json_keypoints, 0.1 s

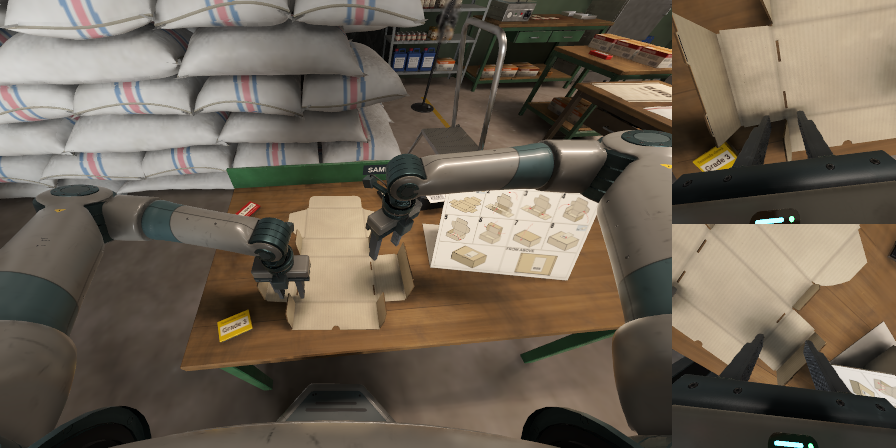R 513 -136 135, 7 -1 -100, 57 -82 5, 70. L 420 125 44, 2 -2 -100, 1 -100 2, 46. Base. Head 0 49. Camera 134 0 673, 66 0 -75, 0 -100 0
{"right": {"points": [505.1, -134.6, 254.7, 487.6, -98.7, 132.9, 538.7, -172.8, 137.1]}, "left": {"points": [417.6, 127.5, 164.1, 420.1, 92.2, 44.8, 419.5, 158.0, 43.4]}, "base": [0.0, 0.0, 0.000], "head": [0.001, 0.852]}

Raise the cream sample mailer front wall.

{"right": {"points": [480.4, -134.0, 260.5, 459.3, -103.3, 137.8, 525.0, -164.5, 144.3]}, "left": {"points": [354.5, 130.0, 158.6, 362.2, 90.3, 40.9, 361.6, 156.0, 37.1]}, "base": [0.0, -0.1, 0.000], "head": [-0.001, 0.850]}
